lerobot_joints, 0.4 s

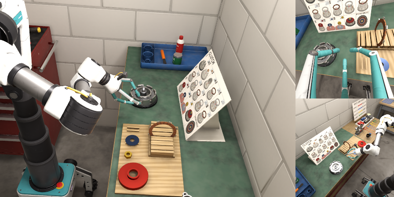R joints 76 28 -119 128 11 -76 -120, 508 59 134, 66 24 -72, -27 -81 -52, 39, tips 0 -26 199, 23 13 200, -22 13 200. Torso joints 499. Base. Camera 531 -932 977, 2 77 -64, 100 2 7
{"j1.pos": 76.3, "j2.pos": 28.2, "j3.pos": -119.2, "j4.pos": 128.5, "j5.pos": 10.7, "j6.pos": -76.5, "j7.pos": -119.6, "grip.pos": 22, "thumb_x.pos": 0.0, "thumb_y.pos": -25.9, "thumb_z.pos": 199.1, "index_x.pos": 22.5, "index_y.pos": 12.8, "index_z.pos": 199.6, "middle_x.pos": -22.1, "middle_y.pos": 13.0, "middle_z.pos": 199.6, "t1.pos": 499.4, "forward.pos": 0.0, "left.pos": 0.0, "turn_left.pos": 0.0}

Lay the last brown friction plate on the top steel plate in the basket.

{"j1.pos": 86.0, "j2.pos": 33.0, "j3.pos": -125.5, "j4.pos": 131.4, "j5.pos": 16.3, "j6.pos": -76.7, "j7.pos": -135.9, "grip.pos": 22, "thumb_x.pos": 0.0, "thumb_y.pos": -26.0, "thumb_z.pos": 199.1, "index_x.pos": 22.5, "index_y.pos": 13.4, "index_z.pos": 199.5, "middle_x.pos": -22.3, "middle_y.pos": 12.5, "middle_z.pos": 199.5, "t1.pos": 499.3, "forward.pos": 0.0, "left.pos": -0.1, "turn_left.pos": 0.0}
